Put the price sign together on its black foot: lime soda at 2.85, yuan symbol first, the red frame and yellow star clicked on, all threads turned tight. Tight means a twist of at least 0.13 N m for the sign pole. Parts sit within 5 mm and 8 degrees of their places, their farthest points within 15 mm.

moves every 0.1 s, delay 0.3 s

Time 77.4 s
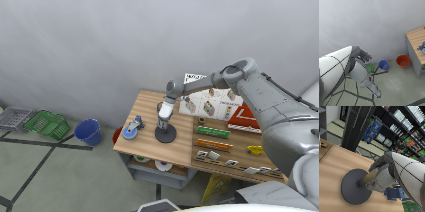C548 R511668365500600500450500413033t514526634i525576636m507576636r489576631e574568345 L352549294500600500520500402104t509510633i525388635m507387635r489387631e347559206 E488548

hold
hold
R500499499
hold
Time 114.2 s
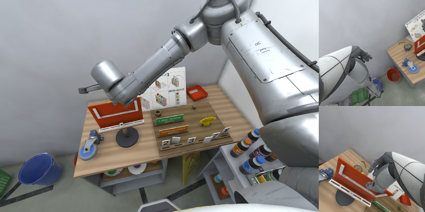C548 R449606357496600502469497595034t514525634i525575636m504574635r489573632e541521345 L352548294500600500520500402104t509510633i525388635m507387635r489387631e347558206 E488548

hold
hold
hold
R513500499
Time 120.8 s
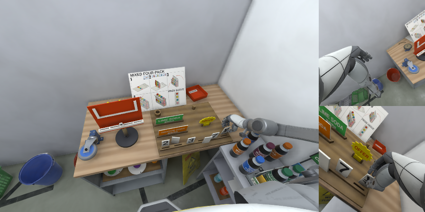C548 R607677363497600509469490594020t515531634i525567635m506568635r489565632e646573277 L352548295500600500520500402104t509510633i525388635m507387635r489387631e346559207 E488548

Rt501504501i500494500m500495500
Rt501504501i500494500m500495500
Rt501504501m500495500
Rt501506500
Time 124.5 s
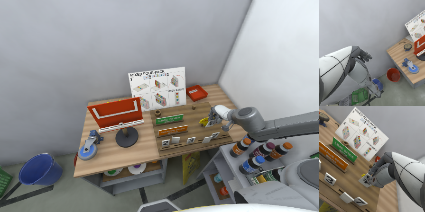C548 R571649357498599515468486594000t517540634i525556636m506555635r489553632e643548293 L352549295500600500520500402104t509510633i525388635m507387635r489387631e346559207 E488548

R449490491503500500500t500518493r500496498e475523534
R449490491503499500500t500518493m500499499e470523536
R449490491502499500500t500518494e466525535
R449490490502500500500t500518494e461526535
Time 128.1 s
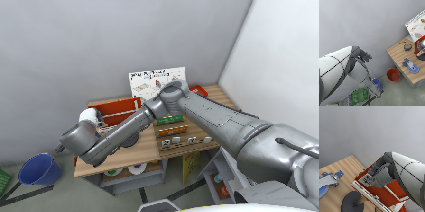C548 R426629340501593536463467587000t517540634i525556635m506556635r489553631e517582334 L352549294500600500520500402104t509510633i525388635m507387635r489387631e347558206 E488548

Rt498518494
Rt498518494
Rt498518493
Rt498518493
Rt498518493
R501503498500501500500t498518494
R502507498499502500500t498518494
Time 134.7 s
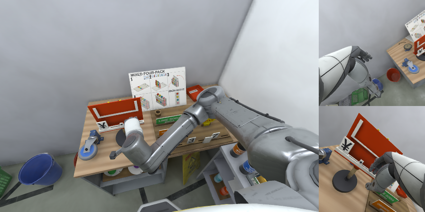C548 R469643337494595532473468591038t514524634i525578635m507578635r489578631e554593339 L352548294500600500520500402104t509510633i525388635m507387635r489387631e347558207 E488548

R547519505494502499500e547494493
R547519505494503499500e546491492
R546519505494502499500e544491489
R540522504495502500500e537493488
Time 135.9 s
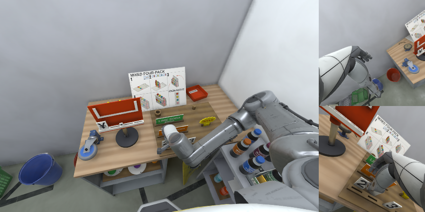C548 R510669341497599514479486597038t514524634i525578635m507578635r489578631e597591329 L352549294500600500520500402104t509510633i525388635m507387635r489387631e346559206 E488548

R499506499t501505500i500497500m500497500r500497500
R497512498t501507500i500496500m500495500r500495500
R498513498i500496500
R500512499t501505500i500496500m500495500r500495500
R501512499t501504500i500496500m500495500r500495500
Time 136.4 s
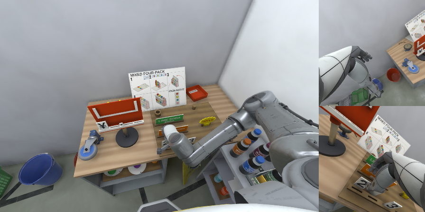C548 R510670341497599514479486597037t514524634i525577635m507578635r489578631e597592329 L352549294500600500520500402104t509510633i525388635m507387635r489387631e346559206 E488548

R501511499t501504500i500496500m500495500r500495500e496504500
R501506499t501504500i500496500m500495500r500495500
Rt501504500i500496500m500495500r500495500
Rt501504500i500496500m500495500r500495500
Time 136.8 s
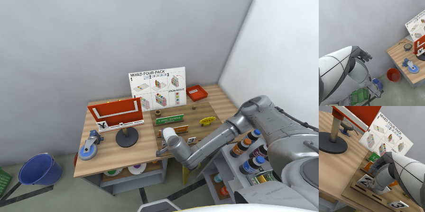C548 R509676341497599514479486597023t515532634i525572635m507571635r489572631e595596327 L352549294500600500520500402104t509510633i525388635m507387635r489387631e347559206 E488548

Rt501504500i500496500m500495500r500495500
Rt501504500i500496500m500495500r500495500
Rt501504500i500495500m500495500r500495500
Rt501504500i500495500m500495500r500495500
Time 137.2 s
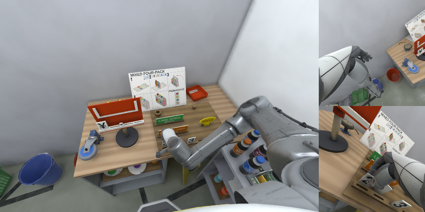C548 R509677340497599514479486597013t516537634i525567635m507565635r489565631e595596328 L352548294500600500520500402104t509510633i525388635m507387635r489387631e346558206 E488548

R501500500t501504500i500495500m500495500r500495500
Rt500499500i500495500m500496500r500496500
R501499499t500503499i499498499m500499499r500496500
R501494499t501511496i499496498m500498498
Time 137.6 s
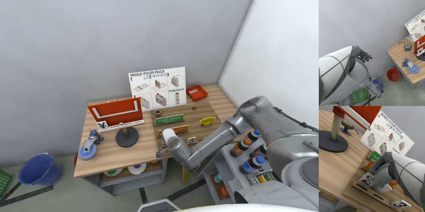C548 R509677341497599514479486597003t517541634i525562635m507559636r489559631e595596328 L352548294500600500520500402104t509510633i525388635m507387635r489387631e346558206 E488548

R501488499t502519493i498494497m500497497
R501482499t502518493i499493497
R501477499t502516494i499491497m499495498r500496498e503487506
R501468500t501516494e503482508
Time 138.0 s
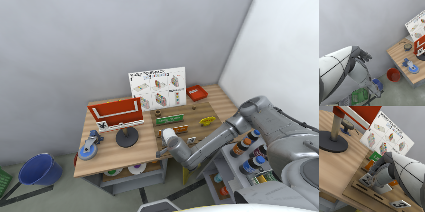C548 R509676341497599514479486597001t517541634i525560635m507557635r489555632e595595328 L352548294500600500520500402104t509510633i525388635m507387635r489387631e346558206 E488548

R501462500t501515495e504480508
R501466499t501516494r500497499e504482507
R501475499t501516494e502487505
R501486499t501516494m500496498e500493503
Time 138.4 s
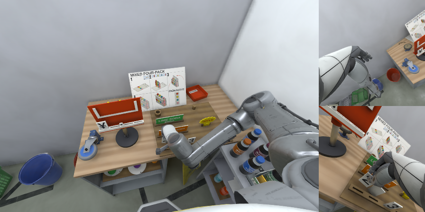C548 R509666341497599514479486597000t517543634i525560635m506557635r489554631e596590330 L352548294500600500520500402104t509510633i525388635m507387635r489387631e346558206 E488548

Rt501516494e500496502
Rt501516494
Rt501516494
Rt501516494
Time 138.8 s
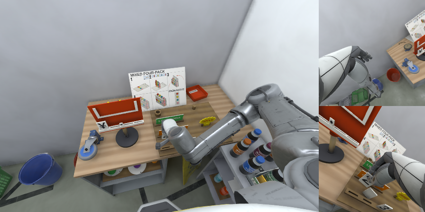C548 R509655341497599514479486597000t517543634i525560635m506557635r489554632e598584332 L352549294500600500520500402104t509510633i525388635m507387635r489387631e346558207 E488548

Rt501516494
Rt501516494
R501500500t501516494
Rt501516494
R501500499t501516494
Rt501516494
Rt501516494
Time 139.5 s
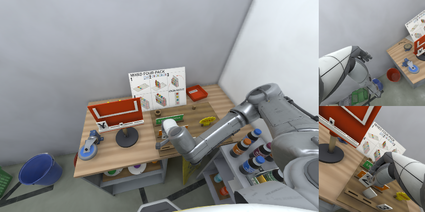C548 R509656341497599514479486597000t517543634i525560635m506557635r489554632e598584332 L352549294500600500520500402104t509510633i525388635m507387635r489387631e346559206 E488548

R496497499t501516494
R488492498501499500500t501516494
R477487497502498499500t501516494
R467483497503497499500t501516494e464501514
R460480497504496499500t501516494e456499516
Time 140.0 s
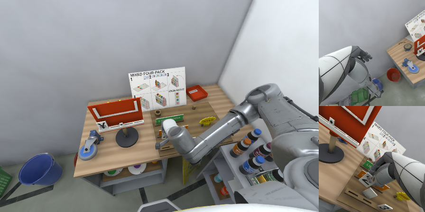C548 R508655341497599514479486597000t517543634i525560635m506557635r489554632e597585332 L352549294500600500520500402104t509510633i525388635m507387635r489387631e346559206 E488548

R457479497505496498500t501516494e453499515
R457478496505496498500t501516494e452499512
R457477495504496499500t501516494e453496510
R457477496504496499500t500516494e453494508
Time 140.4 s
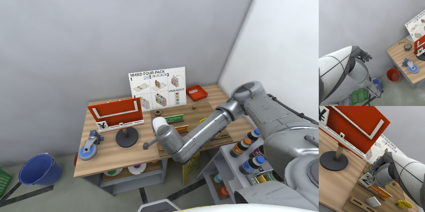C548 R495649340498598518475482595000t517543634i525560635m506557635r489554632e583585338 L352549294500600500520500402104t509510633i525388635m507387635r489387631e346559206 E488548

R457478496505496499500t500516494i498491496e453492506
R457478496505495499500t500516494m500497498e454491503
R457478496505495499500t500516494e455489501
R457477496504496499500t500516494i498492497e455488499
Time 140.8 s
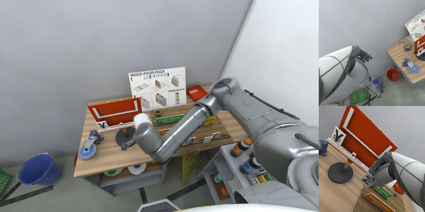C548 R476639339500597524469477592000t517543634i525560635m506557635r489554632e563584342 L352548294500600500520500402104t509510633i525388635m507387635r489387631e347558206 E488548

R457477496504496499500t500516494e457486498
R460483500504496499500t500516494e462488496
R465493506504496499500t500516494e469491495
R475503510503497500500t500516494
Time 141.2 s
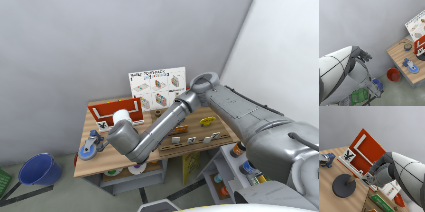C548 R456630338500595531463471588000t517543634i525560635m506557635r489554632e543580343 L352549294500600500520500402104t509510633i525388635m507387635r489387631e347558206 E488548

R488510512t500516494
R498510509t500516494
R502505504t500516494
Rt500516494
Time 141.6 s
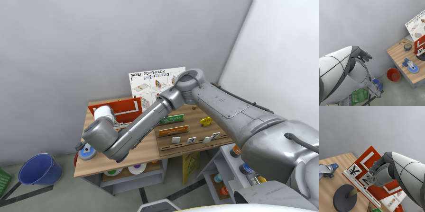C548 R441627341501593536458468585000t517543634i524560635m506557635r489554632e530576341 L352549294500600500520500402104t509510633i525388635m507387635r489387631e347558207 E488548

Rt500516494m500497499
Rt500516494
Rt500516494
Rt499515494
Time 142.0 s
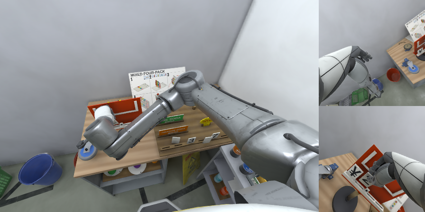C548 R439629343500593536457468584000t517543634i524560635m506557635r489554631e530577341 L352548294500600500520500402104t509510633i525388635m507387635r489387631e347558206 E488548

Rt499515494r500497498
Rt499515494
Rt499515494
Rt499515494
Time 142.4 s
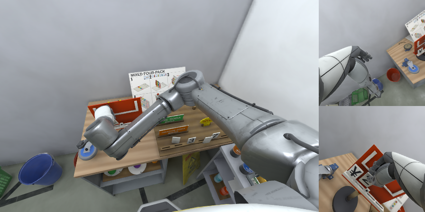C548 R440629343500593536457467584000t517543634i524560635m507557635r489554632e530577341 L352549294500600500520500402104t509510633i525388635m507387635r489387631e347558206 E488548

Rt499515495r500498499
Rt499515495
R502498499t499515495
Rt499515494
Rt499515494
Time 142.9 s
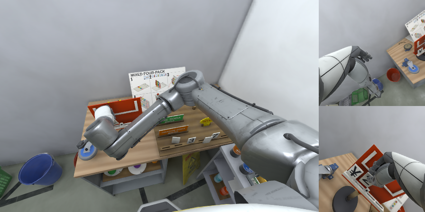C548 R440629343500593536458467584000t517543634i524560635m507557635r489554631e530577341 L352549294500600500520500402104t509510633i525388635m507387635r489387631e347558206 E488548

R501500499t499515494
R502504499500498499500t499515494
R502507498500497499500t499515494
R502508499500497500500t499515494
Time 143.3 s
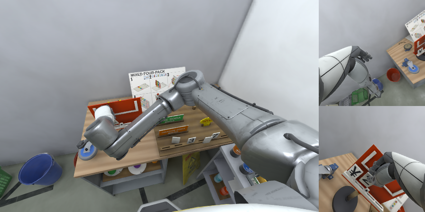C548 R440629343500593536457467584000t517543634i524560635m507557635r489554631e530577341 L352549294500600500520500402104t509510633i525388635m507387635r489387631e347558206 E488548

R502507499t498515494
R501505500t498515495
R501503499t498515495
R501502499t498515495
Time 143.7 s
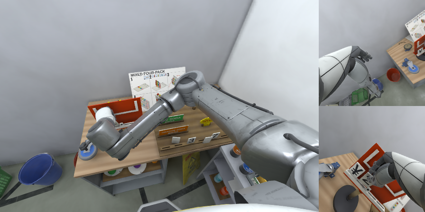C548 R440632343500593536454468583000t517543634i524560635m507557635r489554631e531578341 L352549294500600500520500402104t509510633i525388635m507387635r489387631e347558206 E488548

R501502499t498515494e498498500
R501502500t498515494
R501501500t498515494
R500500499t498515494
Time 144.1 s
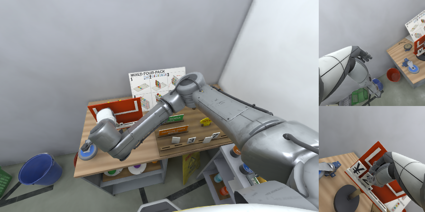C548 R440634343499593536454468583000t517543634i524560635m507557635r489554631e532579341 L352549294500600500520500402104t509510633i525388635m507387635r489387631e347558206 E488548

R499500498t498515494
R500500499499500501500t498515494
R502501499499500502500t498515494
R505501500499500504500t498515494
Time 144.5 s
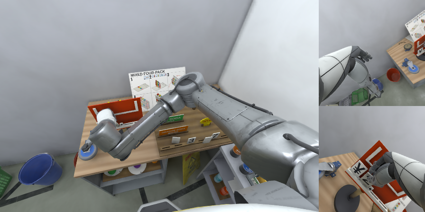C548 R439635343499593536454468583000t517543634i524560635m507557635r489554631e531579341 L352549294500600500520500402104t509510633i525388635m507387635r489387631e347558206 E488548

R507502500499500506500t498515495
Rt498515495
Rt497515495
Rt497515494
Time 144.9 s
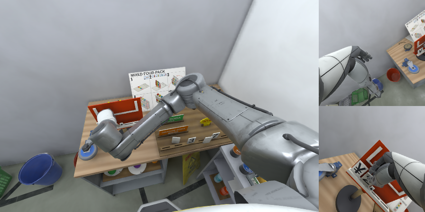C548 R440636343497594535455468583000t517543634i524560635m507557635r489554631e533580341 L352549294500600500520500402104t509510633i525388635m507387635r489387631e347558206 E488548

Rt497515494
Rt497515494
R502500501502500502500t497515494
R502501502505500503500t497515494
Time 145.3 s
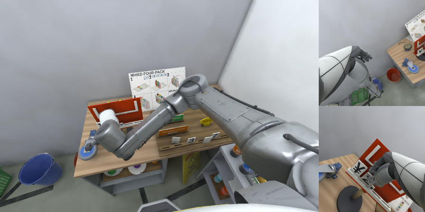C548 R440636343493594534456466584000t517543634i524560635m507557635r489554631e535581341 L352549294500600500520500402104t509510633i525388635m507387635r489387631e347558206 E488548

R502502503507499503500t497515494
R502503504508499504500t497515494i499491496
R502503504507499504500t497514494e499502499
R502503503505500503500t497514495i499490496m499496498
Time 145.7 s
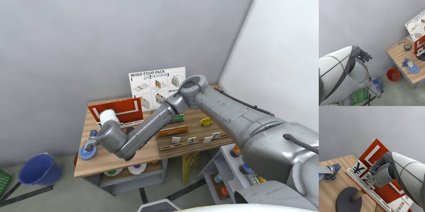C548 R440636344491592537457463582000t517543634i524560635m507557635r489554631e535582341 L352549294500600500520500402104t509510633i525388635m507387635r489387631e347558206 E488548

R501502502503500501500t496513495
R501501500t496513495
Rt496514495
Rt496514495
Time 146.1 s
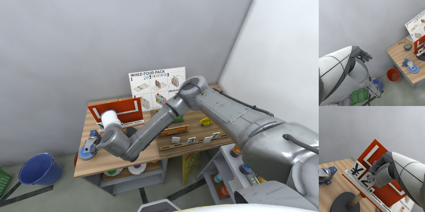C548 R440637346486588546458453578000t517544633i525561635m507558635r489555631e535583341 L352549294500600500520500402104t509510633i525388635m507387635r489387631e347558207 E488548

Rt496513495
Rt496512496i498490496
Rt498505498i499496498m500498499r500499499
Rt500499500i500501500m500501500r500501500
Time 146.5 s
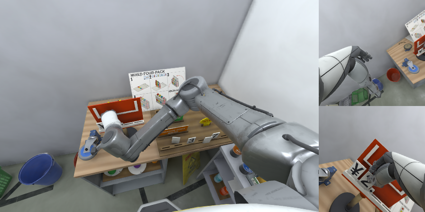C548 R440637346487587547458452577000t517544633i525561635m506558635r489555631e535583340 L352549294500600500520500402104t509510633i525388635m507387635r489387631e347558207 E488548

hold
R501500500t500499500m500501500r500501500
Rt500499500i500501500m500501500r500501500
Rt500498500i500502500m500502500r500502500
R502493497t500497500i500503500m500503500r500503500
R503485495r500502500
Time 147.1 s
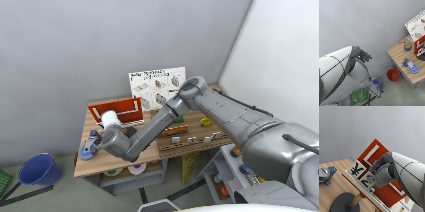C548 R440637346487587547458452577003t517542633i525563636m506559636r489556632e535583340 L352549294500600500520500402104t509510633i525388635m507387635r489387631e347558206 E488548

R504481489t500499500
R505481481e496495501
R506483478t500499501i500499500m500502500r500503500e494496500
R506486480t500498501r500506500e494498499
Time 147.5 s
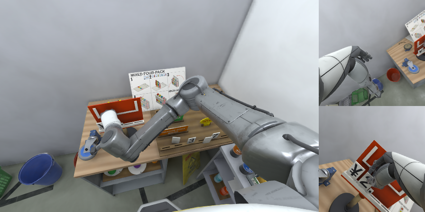C548 R441635345487587547458452577008t517539633i525566636m506562636r489559631e536582341 L352549294500600500520500402104t509510633i525388635m507387635r489387631e347558206 E488548

R505491486e496500499
Re497500499
Rt500499500i499499500
hold
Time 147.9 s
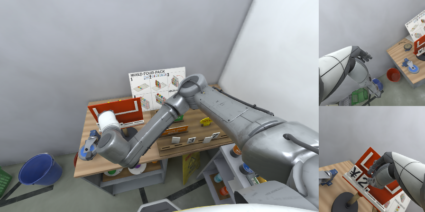C548 R442628338486587547458452577010t516538634i525565636m506564636r489562631e534581341 L352549294500600500520500402104t509510633i525388635m507387635r489387631e347558207 E488548

hold
R508502500499494500500t499496500i500503500m501504500r500503500
R518506502498485499500t499493500i500507500m501507500r500507500
R531510505497475498500t498490500i500510500m500510500r500510500e558474517
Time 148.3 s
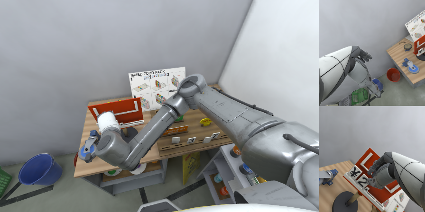C548 R443627336487587547458452577011t516537634i525565636m506564636r489565631e534581341 L352549294500600500520500402104t509510633i525388635m507387635r489387631e347558206 E488548

R542514507496467497500t498490500i500511500m500510500r500510500e578465515
R548517507495461497500i500507500e589461507
R550517506495458497500e589466496
R549517506495458496500e580478487
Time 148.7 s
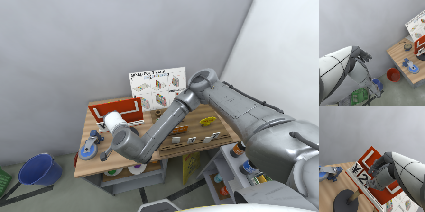C548 R449630337479589541442455568023t515531634i525570636m507571636r489571631e548575345 L353549294500600500520500402104t509510633i525388635m507387635r489387631e347558207 E488548

R547518506496460494500e569501479
R547519507497460493500
R549520508498459493500
R552521509499458493500
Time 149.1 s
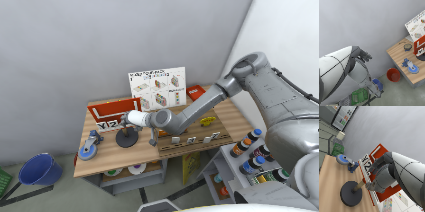C548 R467637339466592519412461526037t514524634i525577636m507577636r489578632e582562344 L352548294500600500520500402104t509510633i525388635m507387635r489387631e346559206 E488548

R550520508499457494500
R547518507500458494500
R546518507501458494500
R546519506502458494500
